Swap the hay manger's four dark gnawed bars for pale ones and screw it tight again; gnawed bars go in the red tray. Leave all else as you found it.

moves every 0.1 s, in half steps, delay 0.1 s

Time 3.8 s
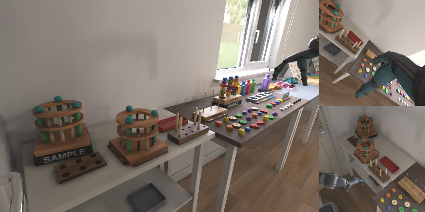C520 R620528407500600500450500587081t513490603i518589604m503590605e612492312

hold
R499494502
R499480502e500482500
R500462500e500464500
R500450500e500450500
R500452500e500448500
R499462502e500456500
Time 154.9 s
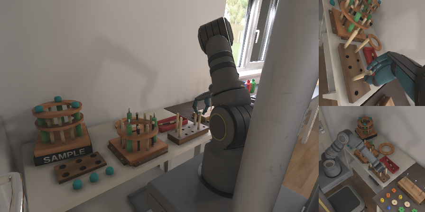C520 R556579452500600501405500531014t513526604i520553605m505552605e544495390

Rt499501501i499499500m499498500
Rt499501501i499499500m499498500
Rt499501501i499499500m499498500
Rt500502500m499497499
Rt500503500
Rt500503500i499498500m500497499
Rt500503500m500497499
Rt500505499
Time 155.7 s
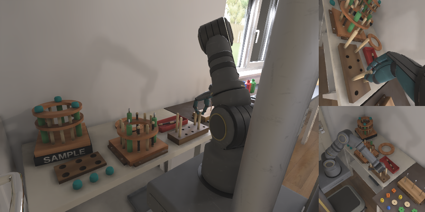C520 R556579452500600501405500531007t512529605i518550605m504547604e544495391

Rm500497499
Rt500505499
Rt500505499m500497499
hold
Rt499505499
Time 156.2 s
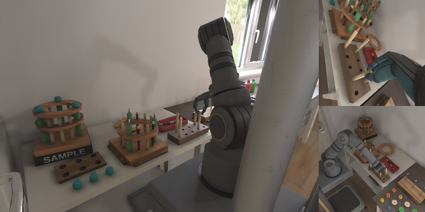C520 R556579452500600501405500531005t512530605i518550605m504546604e544495390

Rt499506499m500497499
R500496500
R500476500
R499448502
R499412502
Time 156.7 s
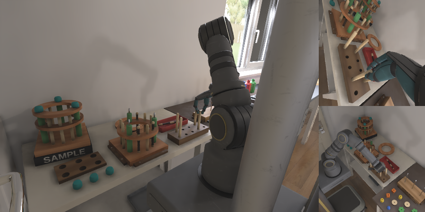C520 R556576452500600501405500531004t512531605i518551606m503545604e544493389

R499384502e502470459
R500366500e504470455
R498358499e505474458
R487358496497500501500
R470366493497498501500
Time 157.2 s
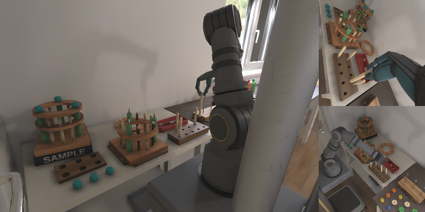C520 R556549452500600501405500531004t512532605i518551606m503545604e545487380

R435398482
R400434472497496501500
R373468464497496501500
R361488461497496501500
R357498461497496501500
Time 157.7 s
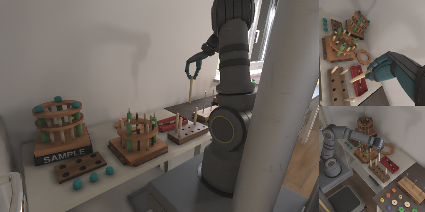C520 R539535448500600499404500529004t512532605i518551606m503545604e545483370

R357500461499496502500
R357500461499496502500
R360498460499496502500
R360498460497496501500
R360500460497496501500
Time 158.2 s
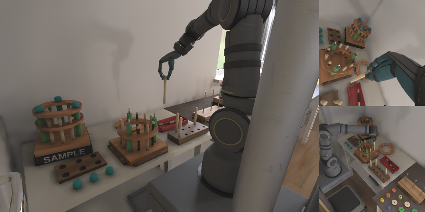C520 R508535439500600498404500526004t512532605i518551606m503545604e547481360

R357500461
R357502461499496502500
R360506460499496502500
R367518463498496504500
R395550470497496501500
